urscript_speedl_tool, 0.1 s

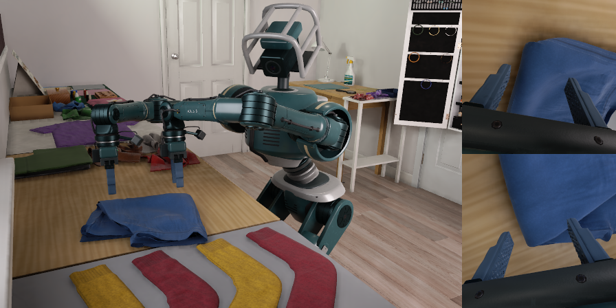R -339 459 1126, 5 99 -15, 28 -16 -95, 70. L -155 458 1175, 6 98 -18, 28 -19 -94, 70. Base. Camera 1337, 0 30 95, 100 -1 0

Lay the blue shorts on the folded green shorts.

speedl(in_tool([-0.010, 0.000, 0.017, 0.00, 0.00, 0.00]), a=5) # right
rq_move(93) # right
speedl(in_tool([0.001, -0.002, 0.016, 0.00, -0.01, 0.05]), a=5) # left
rq_move(93) # left
set_base([0.000, 0.000, 0.00])
